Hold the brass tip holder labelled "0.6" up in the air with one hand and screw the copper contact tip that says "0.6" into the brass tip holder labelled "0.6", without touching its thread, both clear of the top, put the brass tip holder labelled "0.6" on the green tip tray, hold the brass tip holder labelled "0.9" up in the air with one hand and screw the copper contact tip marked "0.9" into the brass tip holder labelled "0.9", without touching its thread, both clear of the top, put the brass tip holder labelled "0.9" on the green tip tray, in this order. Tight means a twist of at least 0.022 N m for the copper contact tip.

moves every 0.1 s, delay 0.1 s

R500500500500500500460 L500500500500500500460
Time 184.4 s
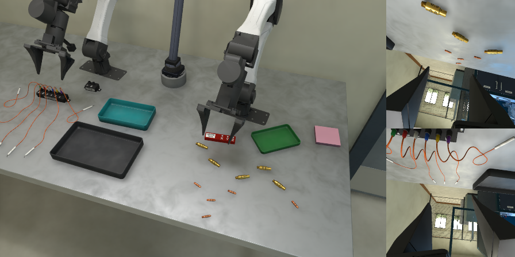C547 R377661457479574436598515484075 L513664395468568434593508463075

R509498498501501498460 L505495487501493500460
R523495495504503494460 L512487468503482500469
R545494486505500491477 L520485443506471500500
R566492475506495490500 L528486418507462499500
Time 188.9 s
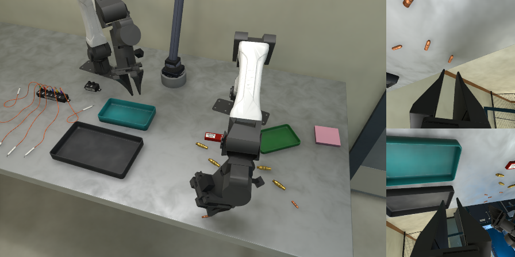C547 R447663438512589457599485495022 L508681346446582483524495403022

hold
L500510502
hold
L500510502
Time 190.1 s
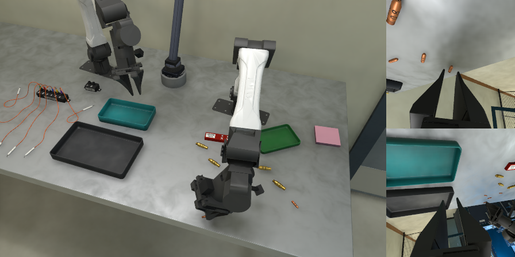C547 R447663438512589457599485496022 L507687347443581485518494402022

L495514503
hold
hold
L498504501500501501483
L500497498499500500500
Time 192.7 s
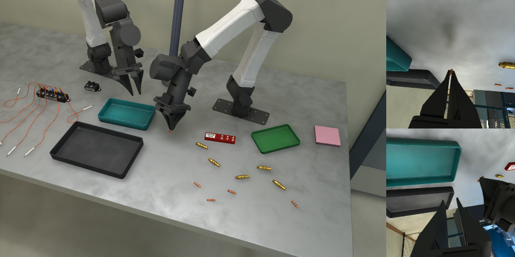C547 R447663438512589457599485496022 L477681424462580453581503441005

L495521507498501501500
L499516502
L500512500498499500500
hold
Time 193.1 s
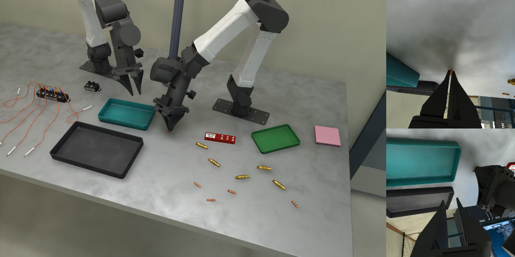C547 R447663438512589457599485496022 L475687428460579454578504438005

hold
hold
hold
R498499503500499500500 L502501500500500499529
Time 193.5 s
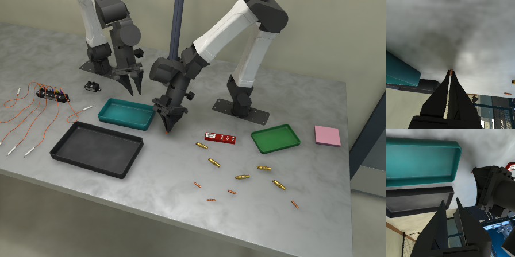C547 R447663438512589457599485496022 L473687428458578453578505438005

R501499500 L499494499500500500500
R501499499499500500500 L502490499
L505486498501498499500
L512479495501494498500
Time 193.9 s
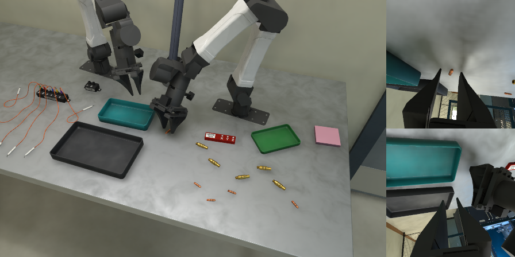C547 R447663438512589457599485496022 L474687427458578453578504438034

L518472491503488498500
L529466479505472499500
L542466468509455499500
L551471458510442498500
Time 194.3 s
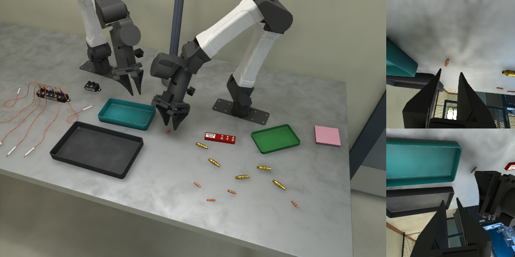C547 R447663438512589457599485496022 L477681425463579452583506445034

L556479454510433498500
L558486454509430498500
R500499499 L558492456508429498500
R499500500501503501500 L557497457506428498500
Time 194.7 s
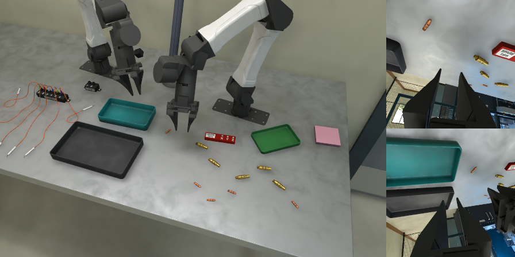C547 R447663439512589457599485496022 L489674412489584446599510495034

R499501500502507502500 L555499457504428499500
R501505498504517505500 L552502457501428499500
R505509494505529508500 L549505457498430499500
R517517485504541512500 L543511461497437498500
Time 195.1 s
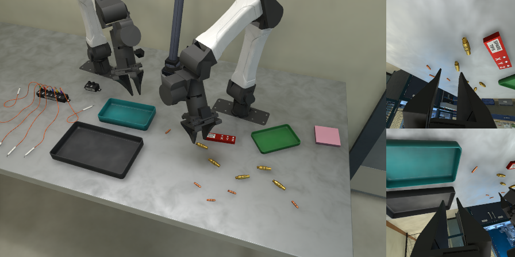C547 R447663438509590457599486491022 L502675400521587455584507553034

R531525477501549515500 L536516468496447497500
R542533469496552517500 L527520478496461496500
R549540465491551518500 L519521487497473496500
R545543468488544516500 L512517492
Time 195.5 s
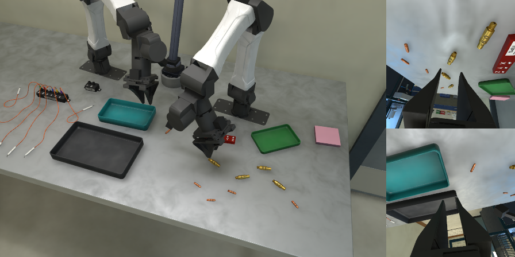C547 R457669432487591460592496460022 L512680392542586469552505585034

R537542475487535514500 L507511495498490498500
R522534485489525512500
R510524492
R503514495
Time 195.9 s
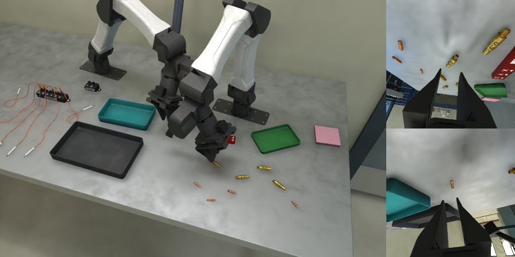C547 R470681425466585460577501436022 L513682392545585472544506590034

R500507497496506504500
hold
hold
hold
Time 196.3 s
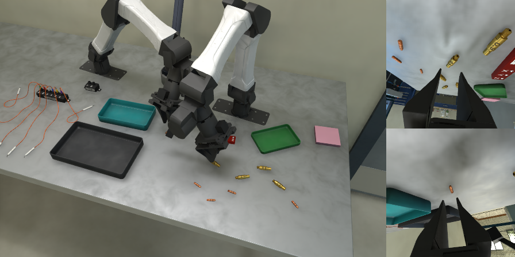C547 R470683425461583459573501431022 L513683391545585473543506590034

hold
R498511494499500503500 L502510499
R495519490 L499515499500498499500
R494525490 L499520499
R494529491499499503500 L500523500
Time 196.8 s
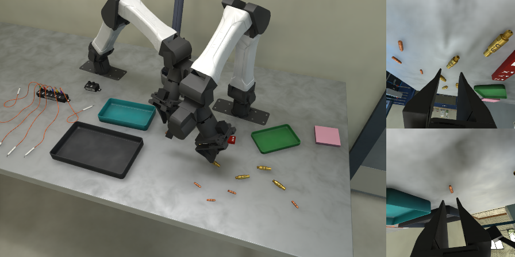C547 R470683424460582459572501431022 L513684391545585473543506590034

R494530494 L501522500
R493528497 L502519501500499500500
R494523497501499504500 L502516501500499500500
R494518497 L502513501
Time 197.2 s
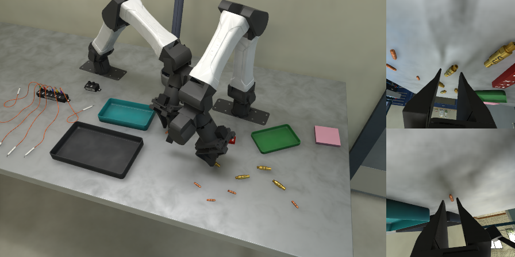C547 R470688424460582459573501431022 L513688392546585474543505590034

R494515497 L502510501501499499500
hold
hold
R498506498500500501484 L500503500500500500466
R501498499499500499500 L499499499
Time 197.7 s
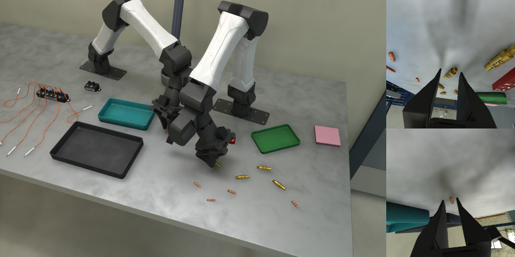C547 R470689423460582459573501432022 L513689392546585473542505590034

R502491499 L498499498499500501500
R501484500499500499497
R498478503501499499500
R496471506505497498500 L498498496
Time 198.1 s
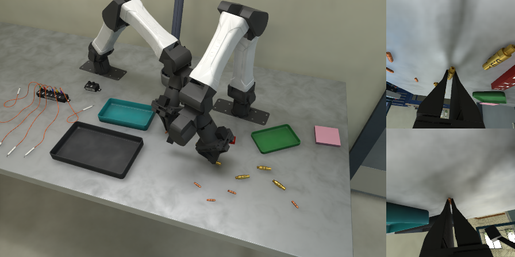C547 R470689424460582459573501432005 L513689392546585474543504590010

R493458509512491495504 L498495496
R491443511519482489500 L498492497
R486427508525469478500 L498486500501502501500
R481416503527457467500 L497479504505506502500
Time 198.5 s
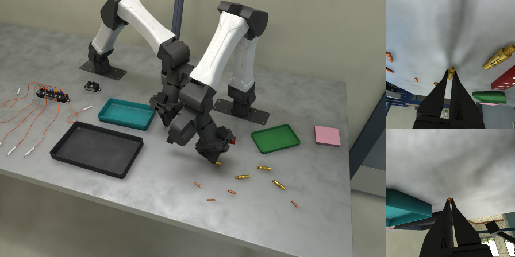C547 R468684426463586465576506436005 L513689392546585474543504590010

R477417497522446460500 L491465506510516504500
R476423491513438456500 L483452506515530508500
R479431489500433455500 L473443501517548514500
R483439486488431456500 L467440496517565517500
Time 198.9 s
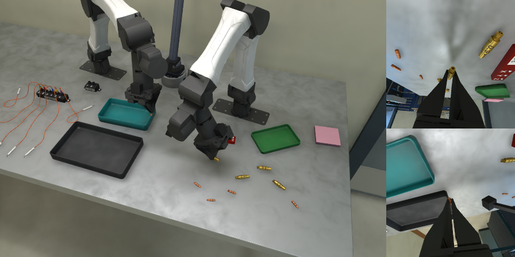C547 R459664423500597477592492462005 L511682392541587474552500586010

R485448481478434459500 L465443495513578518500
R485455476472440463500 L466447496508586516500
R488463475474452470500 L466452499501591513500
R491470475478465477500 L465456500494594512500
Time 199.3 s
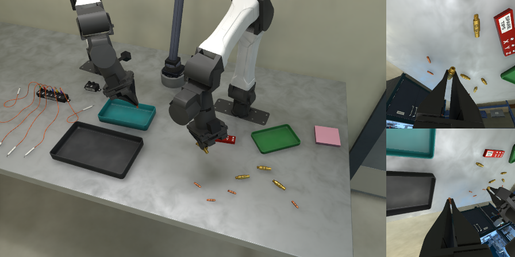C547 R451652417542588478591459510005 L504668390513595470588503547010

R501476479 L467461501487594511500
R510481480489484490500 L469466502482592510500
R515488482 L469466501475591509500
R514498487498493497500 L468466500469589509500
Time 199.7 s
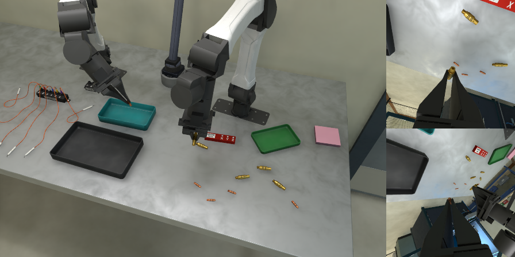C547 R450645411559577475580451536005 L497660392481593468596511476010

R510504494 L466466500463587508500
L466467502458585508500
L465467503453582507500
L465466503448579508500
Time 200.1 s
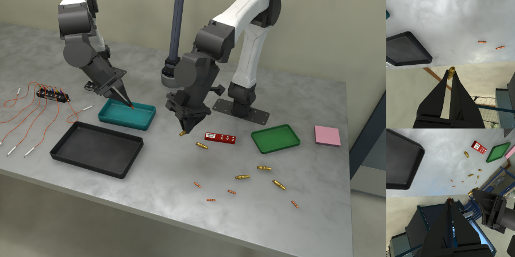C547 R452645408560576476578451538005 L490652392452582468558502418010

L463463504443576509500
L462462506439573510500
L461460508435570511500
L461459511432566512500
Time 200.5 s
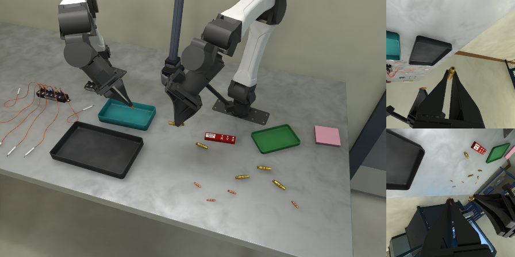C547 R452645409560576476578451538005 L484645394429566473503466406010

L462460514431561513500
L463462517433555514500
L464464520444547513500
L464466521457538511500
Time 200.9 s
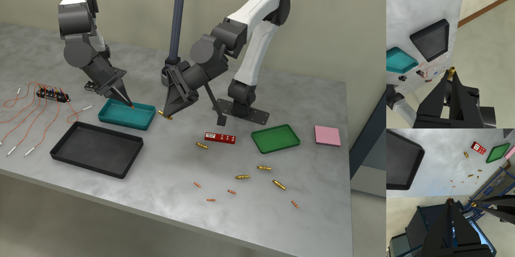C547 R452645409560576476578451538005 L477638397414548483469425442010

L467472524473529508500
L473481525485522505500
L480489522493515503500
L486492516
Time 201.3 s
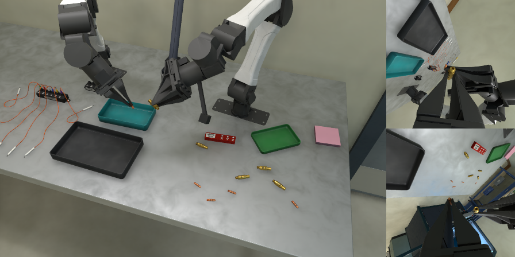C547 R452645409560576476578451538005 L469633402409540495462412471010

L490493510
hold
hold
hold
